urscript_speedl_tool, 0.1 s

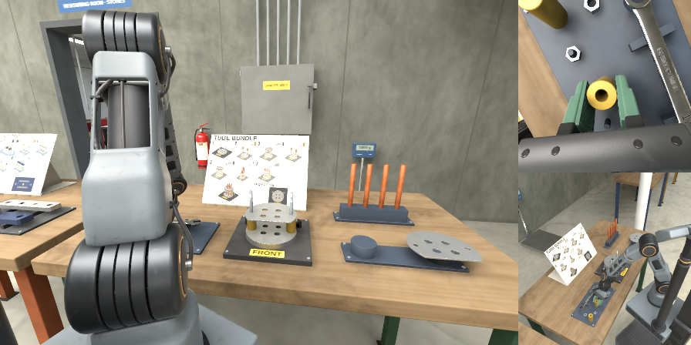R -325 349 630, -47 85 23, 43 0 90, 27. Base. Camera 392, 0 28 96, 100 1 0

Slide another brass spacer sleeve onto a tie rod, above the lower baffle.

speedl(in_tool([0.041, 0.006, -0.080, 0.00, 0.00, 0.00]), a=5)
rq_move(254)
set_base([0.000, 0.000, 0.00])
